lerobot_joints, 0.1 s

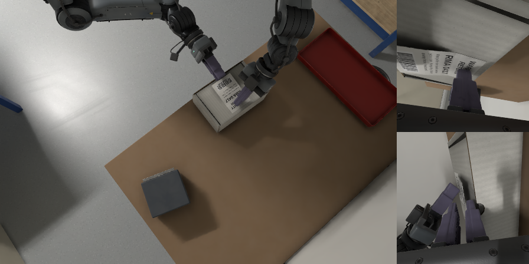R joints 3 4 -67 83 67 -16 -78, 466 -10 94, 96 -7 -26, -26 3 -97, 14. L joints 69 16 -101 59 -38 19 48, 573 -21 91, 2 -63 -78, 100 4 -1, 0. Torso joints 572. Base. Camera 720 -324 939, -18 16 -97, 65 76 0
{"right_j1.pos": 3.4, "right_j2.pos": 4.4, "right_j3.pos": -66.7, "right_j4.pos": 83.0, "right_j5.pos": 67.4, "right_j6.pos": -16.2, "right_j7.pos": -78.5, "right_grip.pos": 15, "left_j1.pos": 69.3, "left_j2.pos": 15.5, "left_j3.pos": -100.5, "left_j4.pos": 58.6, "left_j5.pos": -38.3, "left_j6.pos": 18.7, "left_j7.pos": 48.0, "left_grip.pos": 0, "t1.pos": 571.7, "forward.pos": 0.0, "left.pos": 0.0, "turn_left.pos": 0.0}

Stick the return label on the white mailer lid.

{"right_j1.pos": 0.1, "right_j2.pos": 5.1, "right_j3.pos": -68.1, "right_j4.pos": 87.4, "right_j5.pos": 70.2, "right_j6.pos": -14.8, "right_j7.pos": -81.9, "right_grip.pos": 15, "left_j1.pos": 69.2, "left_j2.pos": 15.6, "left_j3.pos": -100.6, "left_j4.pos": 59.0, "left_j5.pos": -38.3, "left_j6.pos": 17.5, "left_j7.pos": 48.2, "left_grip.pos": 0, "t1.pos": 570.4, "forward.pos": -0.2, "left.pos": 0.0, "turn_left.pos": 0.0}
